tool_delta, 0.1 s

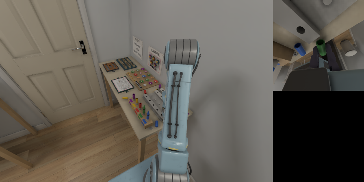R 191 654 437, 0 98 -18, 100 0 -4, 18. Camera 663, 0 66 75, 100 0 0

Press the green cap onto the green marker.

R494494469498493492490
